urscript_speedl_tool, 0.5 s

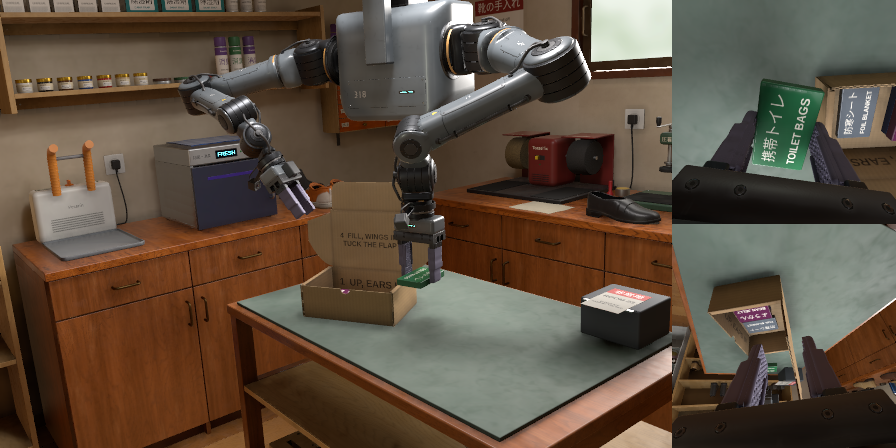R -100 308 1519, 51 82 -26, 43 2 90, 40. L 148 409 1277, 0 100 0, -77 0 63, 57. Base. Camera 1359, -2 22 97, 100 7 0

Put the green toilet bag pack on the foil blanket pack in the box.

speedl(in_tool([0.000, 0.000, 0.000, 0.00, 0.00, 0.00]), a=5) # right
rq_move(146) # right
speedl(in_tool([0.001, 0.229, -0.003, -0.01, -0.01, -0.43]), a=5) # left
rq_move(106) # left
set_base([0.000, 0.000, 0.000])
